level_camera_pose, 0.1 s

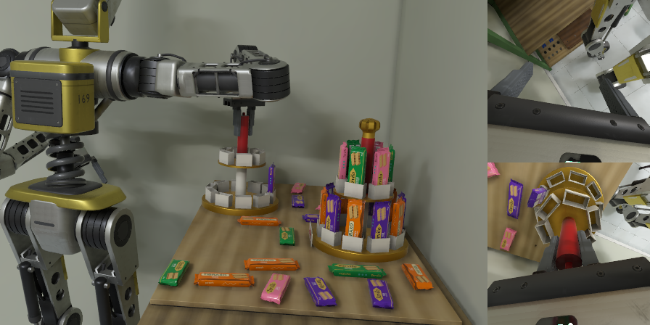R 7 215 1458, 0 100 0, -84 0 -54, 29. L -471 430 1565, 57 78 -25, -71 32 -62, 110. Base. Camera 1292, 1 20 98, 100 -4 0
R502554614500600500416500446029 L382608641557578475429532438110 B500500500

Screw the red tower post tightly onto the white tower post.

R502554614500600500416500445039
